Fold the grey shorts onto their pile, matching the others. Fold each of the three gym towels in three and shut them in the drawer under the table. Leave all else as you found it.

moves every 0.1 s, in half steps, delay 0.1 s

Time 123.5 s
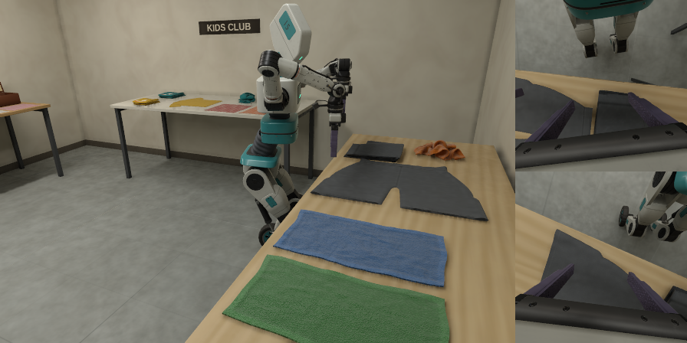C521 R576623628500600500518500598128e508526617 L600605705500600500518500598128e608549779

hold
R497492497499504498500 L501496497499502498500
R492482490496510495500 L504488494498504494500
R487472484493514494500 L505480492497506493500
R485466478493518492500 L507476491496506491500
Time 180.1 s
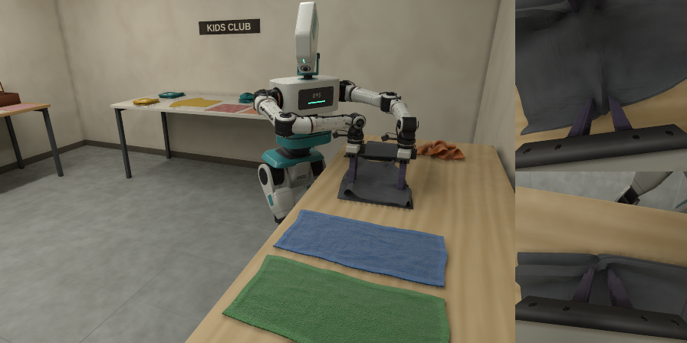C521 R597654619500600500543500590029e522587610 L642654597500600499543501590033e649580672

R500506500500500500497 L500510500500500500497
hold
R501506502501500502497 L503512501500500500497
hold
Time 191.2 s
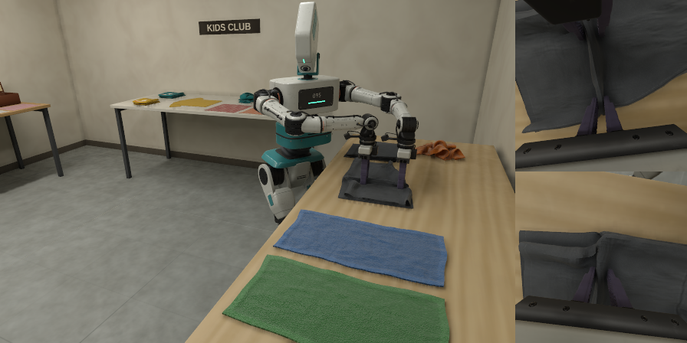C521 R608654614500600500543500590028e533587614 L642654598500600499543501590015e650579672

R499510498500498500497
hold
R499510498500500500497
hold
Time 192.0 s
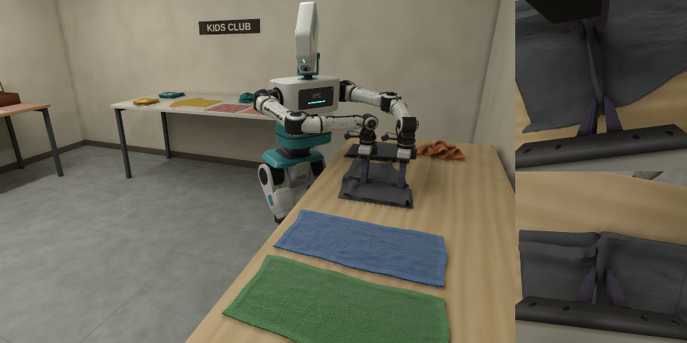C521 R608654614500600500542500591022e533587614 L642654598500600499543501590015e650579672

R499510498501500502497 L502508499503500501497
hold
R499510498500500500497 L500508500500500500500
hold
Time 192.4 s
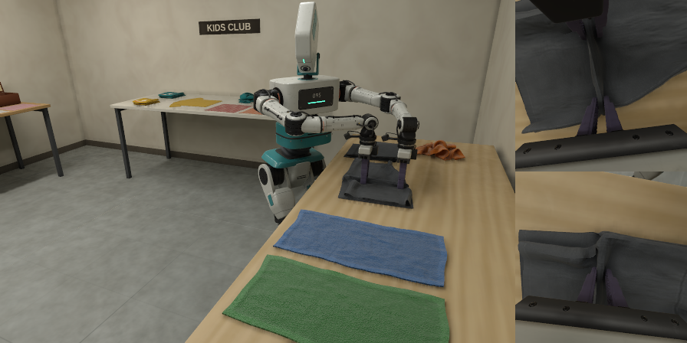C521 R608654614500600500542500591020e533587614 L642654597500600500543500590015e649580672

R497508499500500500497
hold
hold
R499510496499502503497
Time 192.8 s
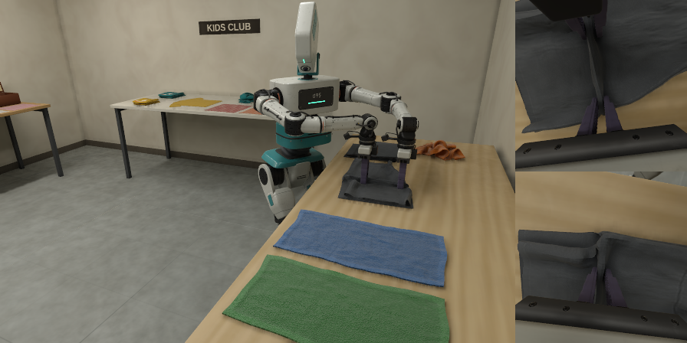C521 R608654614501600500542499591019e532587614 L642654598500600500543500590015e650580672

hold
R499508496501500502497
hold
R499510498500500500497
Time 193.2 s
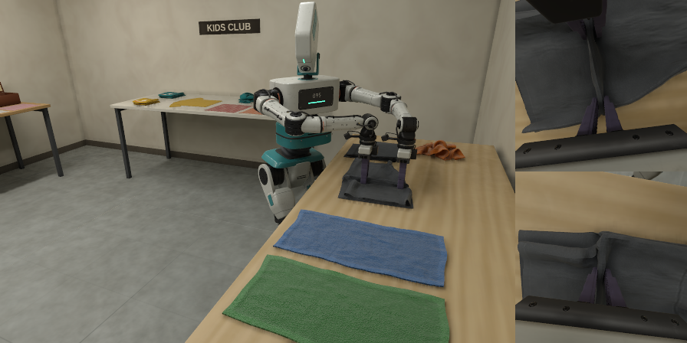C521 R608654614500600501542499591017e533587614 L642654598500600500543500590015e650580672

hold
R497508497
R497508497499500503497
hold
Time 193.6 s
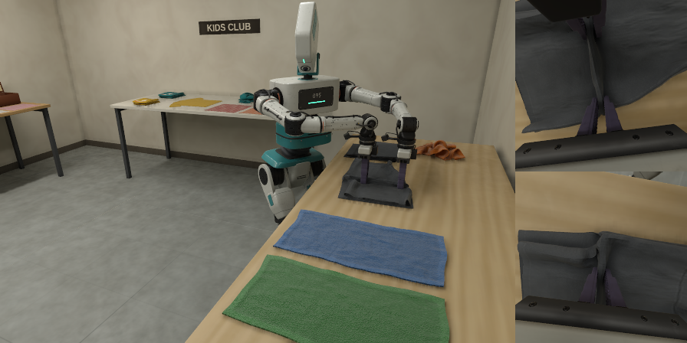C521 R608654614500600500542500591016e533587614 L642654598500600500543500590015e650580672

hold
R499508496500500500492 L500508500500500500493
R499508496500500500492 L500508500500500500493
R499510496499500503494 L501508497502500499493
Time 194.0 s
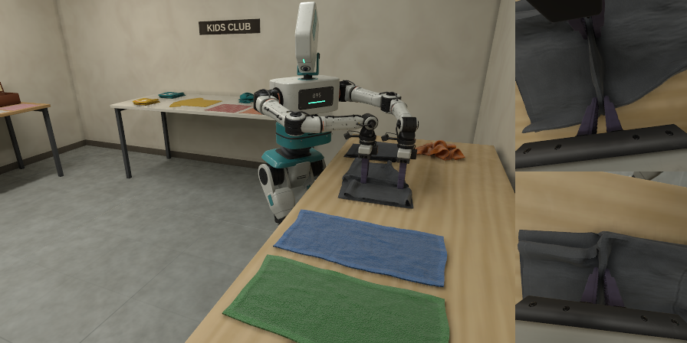C521 R608654614501600500542499591013e533587614 L642654598500600499543501590014e650580672

R499510496499500503493
R497512497500500500494 L500508500
R497512497 L500508500500500500494
L500508500500500500494
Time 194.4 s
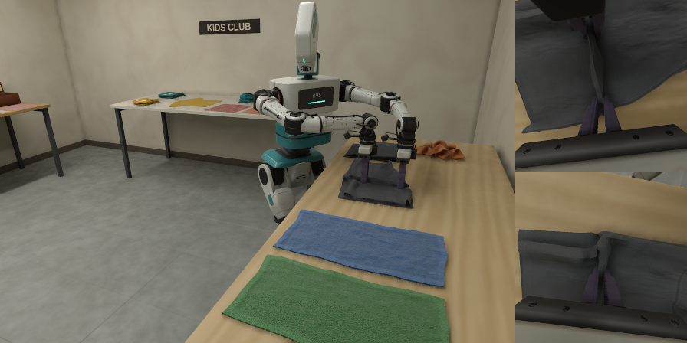C521 R608654614501600501542499591012e533587614 L642654597500600500543500590012e649580672

R499512496499502503500 L500508500501500502494
hold
hold
L500508500500500500500
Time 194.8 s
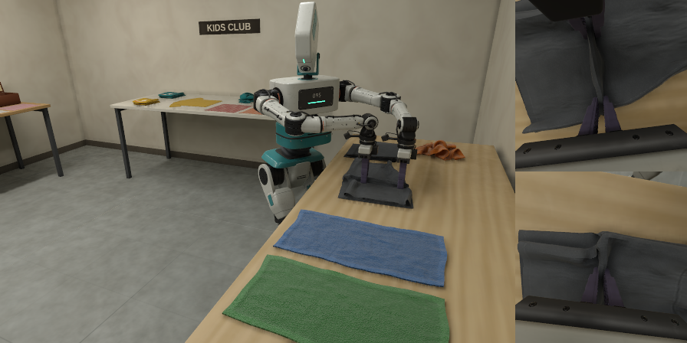C521 R608654614500600501542499591012e533587614 L642654597500600500543500590012e649580672

hold
hold
R497510497
R497502497e500494500 L500500500e497494499
R499488496e500480500 L500486500e497480499
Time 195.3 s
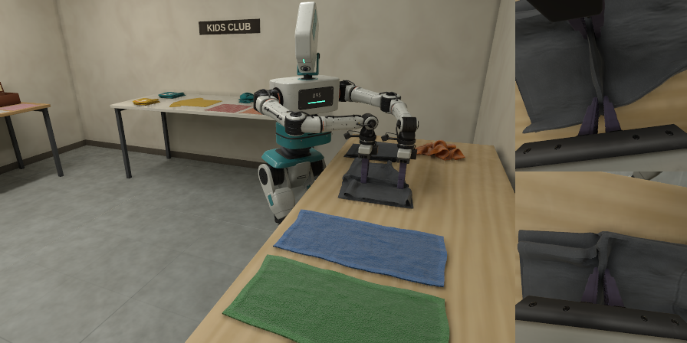C521 R608654614500600501542499591012e533587614 L642654597500600500543500590012e650580672

R499472496e500466500 L500468500e500466500
R499454498e500456500 L500450500e500456500
R500444500e500450500 L500444500e500450500
R500448500e500452500 L500450500e500452500
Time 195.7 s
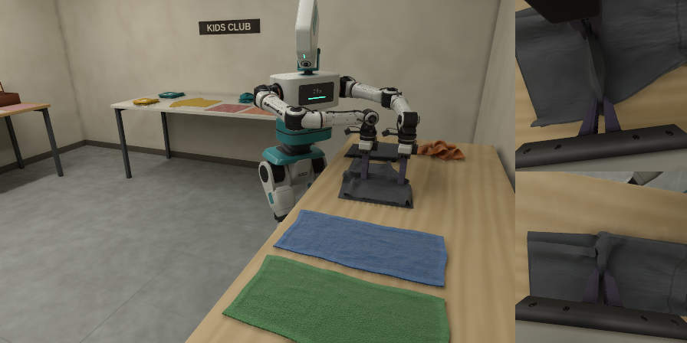C521 R608646614500600500543500591010e533577614 L642646597500600500543500590012e650570672

R500456500e500456500 L502456499e500456500
R500462500e500460500 L500462500e500460500
R500462500e500462500 L500464500e500462500
R500464500e500464500 L500464500e500464500
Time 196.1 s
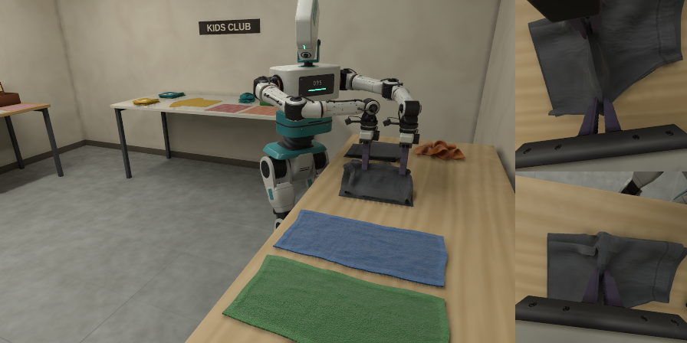C521 R608636614500600500543500591010e533568614 L642636597500600500543500590012e650561672

R500466500e500466500 L500466500e500466500
R500476500e501470502 L500476500e497472499
Re501484502 Le497484499
hold
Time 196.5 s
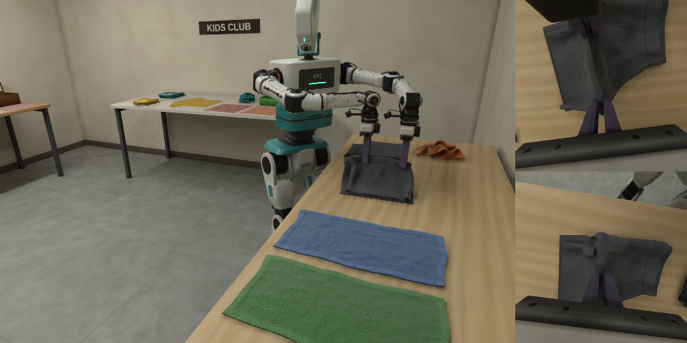C521 R608630613500600500543500591010e533563614 L642630597500600500543500590012e650556672

hold
R500498500
hold
hold
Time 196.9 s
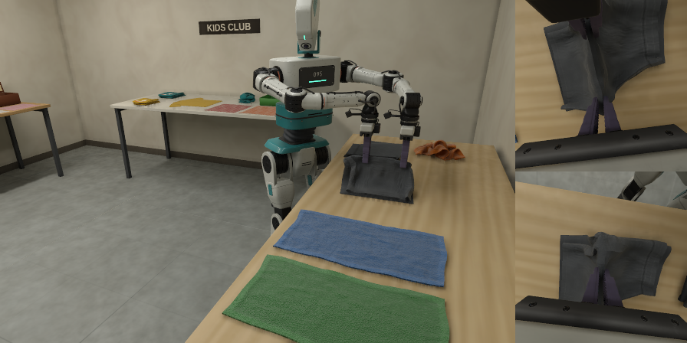C521 R608630614500600500542500591010e533562614 L642630597500600500543500590012e649555672

hold
R500488500 L500488500
R500476500 L500476500
R500470500 L500470500
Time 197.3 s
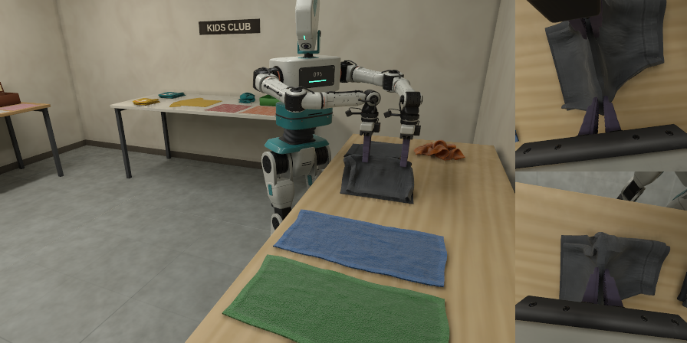C521 R608628614500600500542500591010e533561614 L642628597500600500543500590012e650554672

R498470501 L499470503
R498468501 L498468501
R498464501 L498466501
R498462501 L499464503
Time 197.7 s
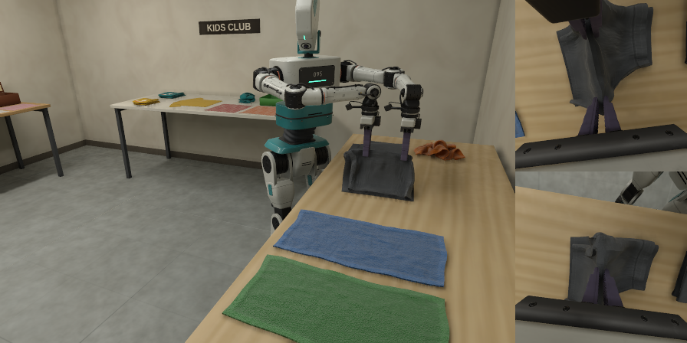C521 R608622614500600500543500591010e533559613 L642622597500600500543500590012e650551672

R498462501 L500462500
R499462503 L498462501
R499460503 L496460501
R496460501 L499458503
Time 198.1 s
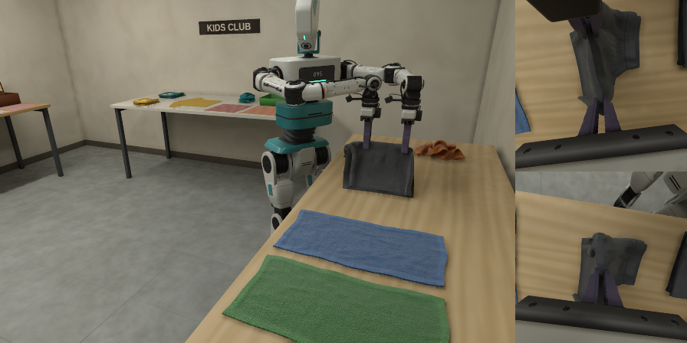C521 R607613614500600500542500591010e533554613 L641613598500600500543500590012e651546672

R496458501 L497458503
R497458503e499472498 L497458503
R495456504 L495458504
R494456502 L495458504
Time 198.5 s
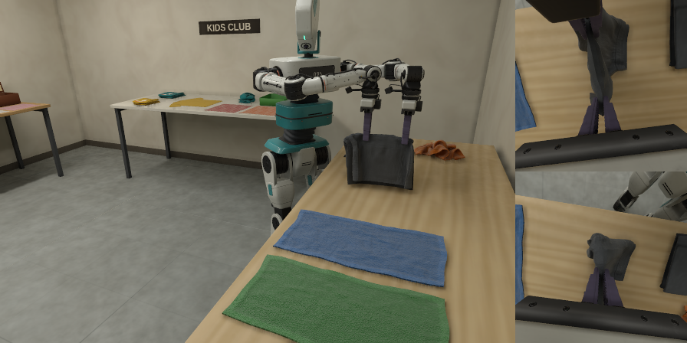C521 R607603615500600500542500591010e532549613 L640603598500600500543500590012e651542673

R494458502 L495458504
R495458504 L494458502
R493458505e494466500 L495458504
R494460507e494456502 L493460505
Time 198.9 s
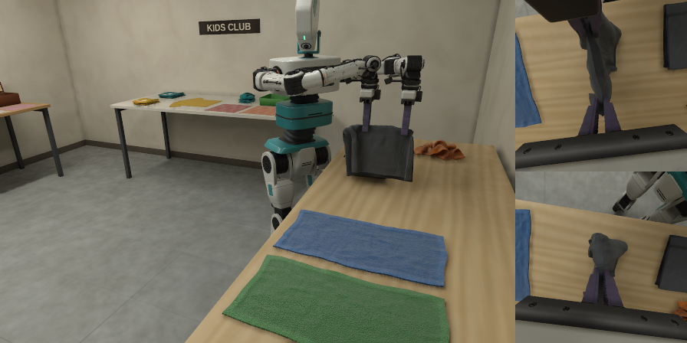C521 R605594615500600500542500591010e532543613 L639594599500600500543500590012e650537673

R494460507e494464502 L491460505
R491460505e494472502 L491462505
R491460505e493468503 L492462507
R492462512500496500500e491464504 L493462516500496500500
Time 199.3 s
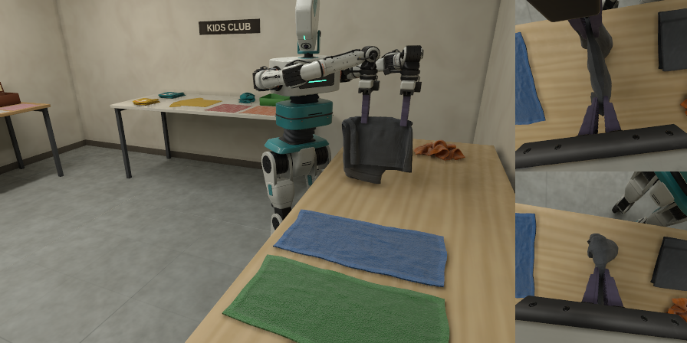C521 R604586616500600500542500591010e531536613 L638586600500600500543500590012e649533674

R490462519500492500500e491466504 L493460526500492500500
R487462527500488500500e489466504 L494464539500488500500
R486464529500484500500e485462506 L494464550502484499500
R485468534501482502500e490468506 L493468559502482499500
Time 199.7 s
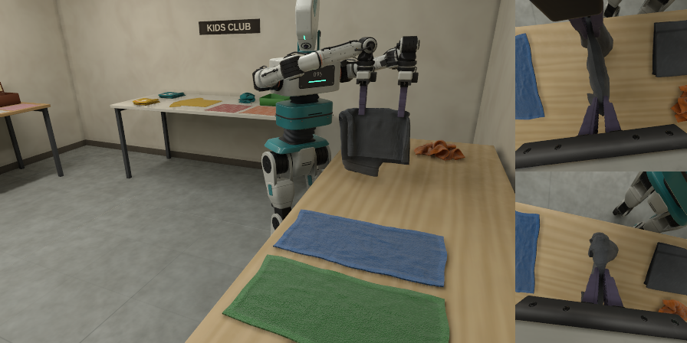C521 R601578622501600500534500594010e528528614 L636578608501600500534500594012e655529679

R485474538501480502500e491472505 L492474563501482502500e542478546
R487482539500480500500e490472506 L494484562501480502500e539474549
R489488539500482500500e491478505 L495490560501480502500e533482545
R488494537501484502500 L495494560503482501500
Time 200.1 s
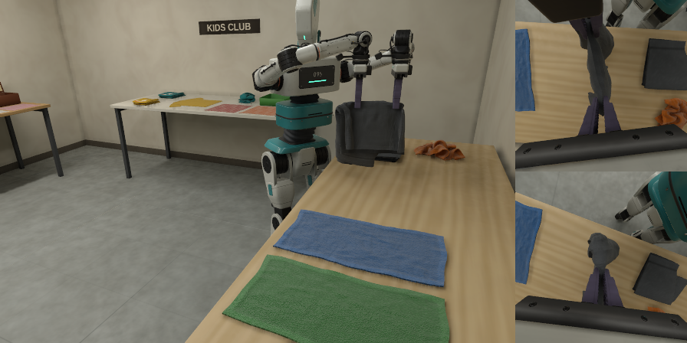C521 R599574629500600499522501598010e526523615 L635574620500600499522501598012e662525687

R493496537503482501500 L495496560503484501500
R494496539502482499500 L495496560502484499500
R494496539500484500500 L496496562500482500500
R496496538500484500500 L496496562501482502500
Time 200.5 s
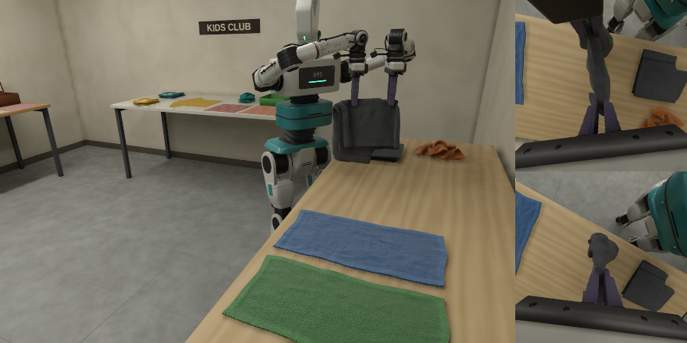C521 R597573637500600500509500600010e526522616 L634573633501600500510500600011e669524696

R498498539500482500500 L498498561503484501500
R497498537500482500500 L499498558503484501500
R497498537500484500500 L496498557500484500500
R499498537501486502500 L496498557500484500500
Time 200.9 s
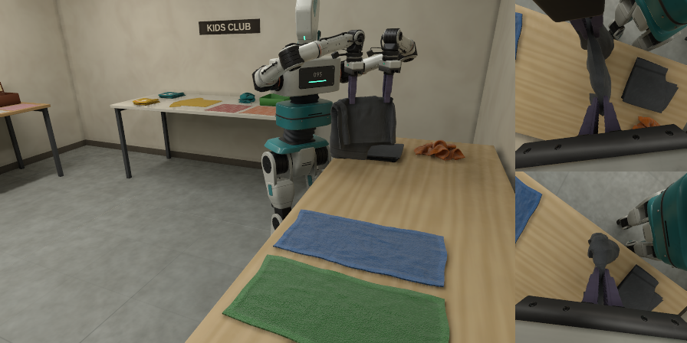C521 R596573645500600499496501600010e528522617 L634573646500600500497500600011e674524705

R499498537501486502500 L498498555502486499500e514492542
R500498532502486499500 L498500550503486501500e513494538
R501498530502486499500 L497500548503486501500
R501500530500488500500 L498500546500488500500
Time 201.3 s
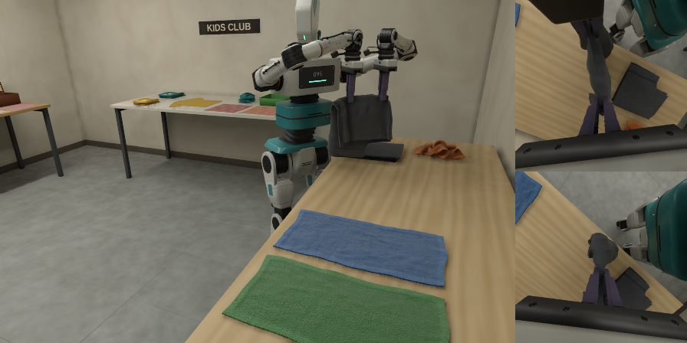C521 R596573654500600500484500599010e532521618 L633573659500600500484500599011e679524716

R500500528500490500500 L498498539500490500500
R499498515500494500500 L499498524
hold
hold
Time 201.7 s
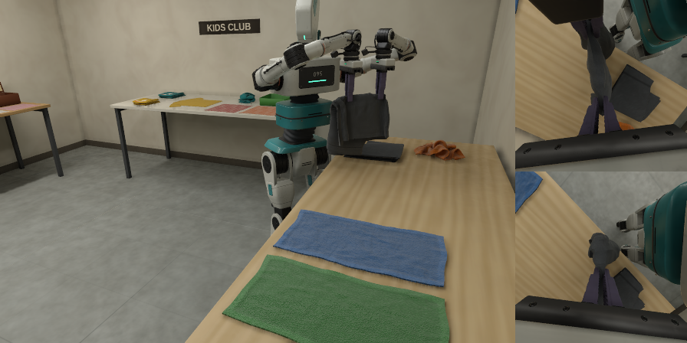C521 R596573657500600500479500598010e533521619 L633573665500600500480500598011e680524721

hold
hold
hold
hold
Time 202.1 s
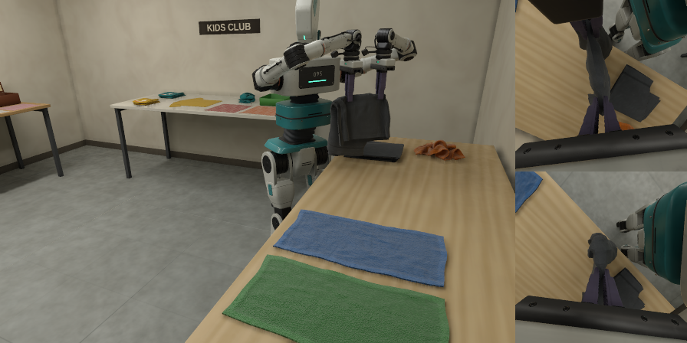C521 R596573657500600500479500598010e533521619 L633573665500600500480500598011e680524720

hold
hold
hold
hold
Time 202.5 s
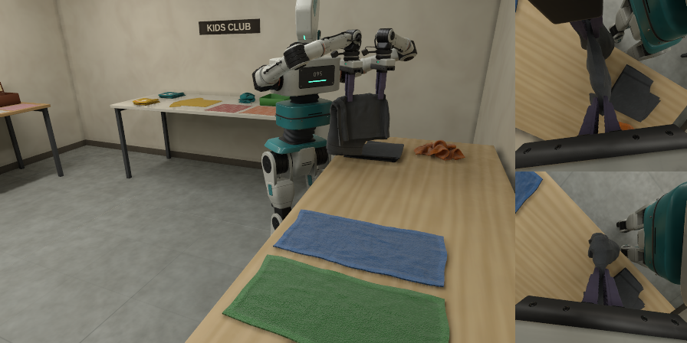C521 R596573657500600500479500598010e533521619 L633573665500600500480500598011e680524720

hold
hold
hold
hold
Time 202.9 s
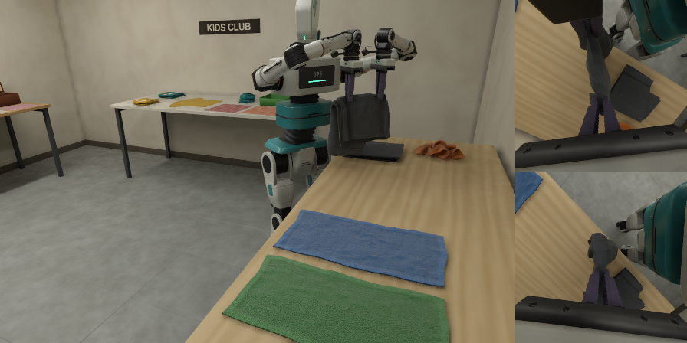C521 R596573657500600500479500598010e533521619 L633573665500600500480500598011e680524720

hold
hold
hold
hold
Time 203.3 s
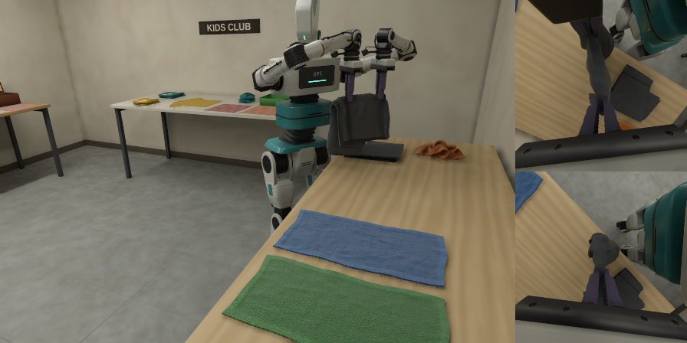C521 R596573657500600500479500598010e533521619 L633573665500600500480500598011e680524720

hold
hold
hold
hold
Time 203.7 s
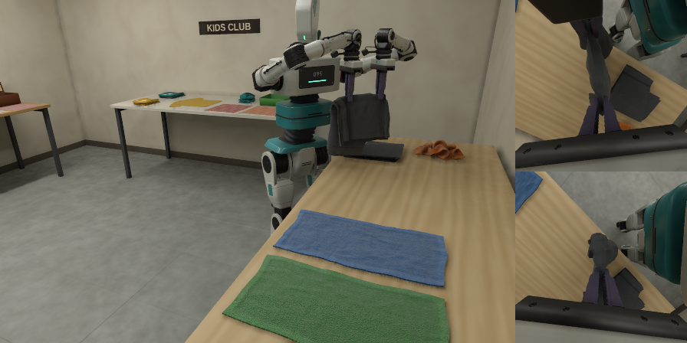C521 R596573657500600500479500598010e533521619 L633573665500600500480500598011e680524720

hold
hold
hold
hold
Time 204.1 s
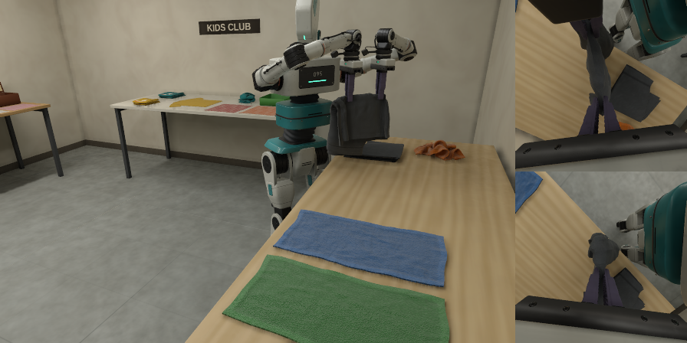C521 R596573657500600500479500598010e533521619 L633573665500600500480500598011e680524720

hold
hold
hold
hold
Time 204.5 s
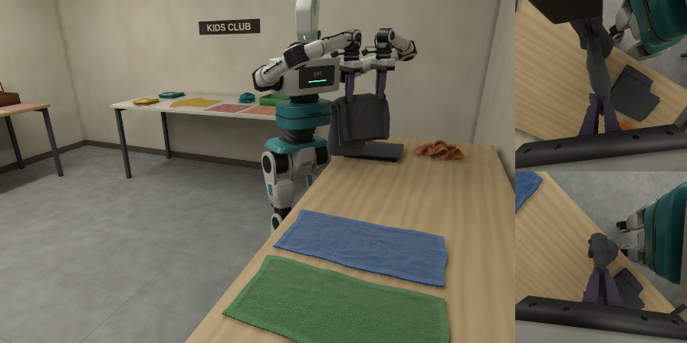C521 R596573657500600500479500598010e533521619 L633573665500600500480500598011e680524720

hold
hold
B500500505
B500500513
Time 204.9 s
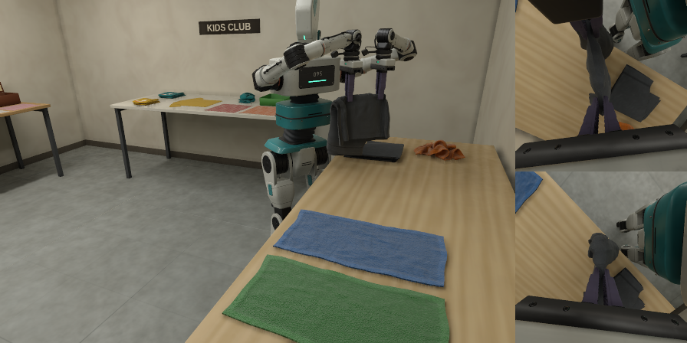C521 R597573657500600500479500598010e533521619 L633573665500600500480500598011e680524720

B500500523
L503500501 B500500533
R501498502 B500500543
L501500502 B500500552
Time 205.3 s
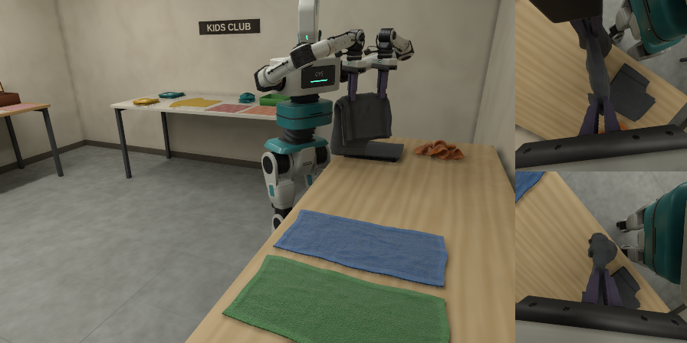C521 R603573662500600500470500595009e544521618 L639573673500600500470500595011e680524734

R501500502 B500500559
R501500502 L501498502500498500500 B500500565
R501500502500498500495 L501498502 B500500571
B500500575
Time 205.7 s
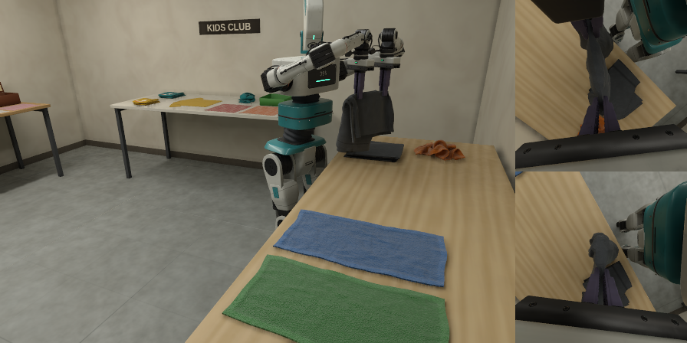C521 R613573674500600500451500587009e564521619 L646573692500600500451500587011e675524759

B500500578
R500498500 B500500579
B500500579
B500500578
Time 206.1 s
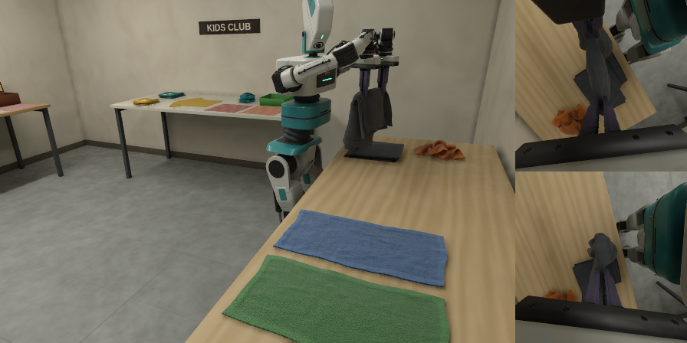C521 R623573691500600500432500573007e588521626 L651573716500600500432500573010e662524788

B500500576
B500500572
B500500567
B500500561
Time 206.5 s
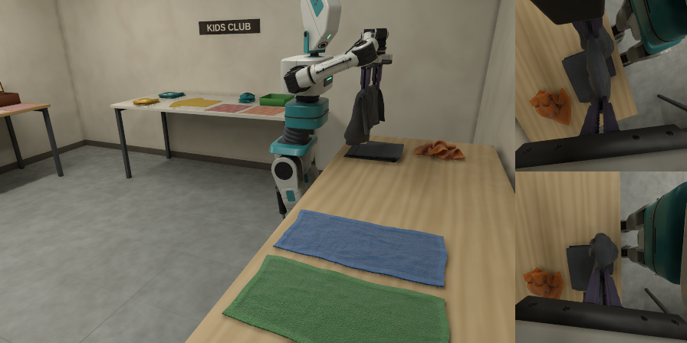C521 R628573706500600500419500558007e604521634 L650573736500600500419500558008e649524806

B500500553
B500500545
L499500498 B500500536
R499498498 B500500527
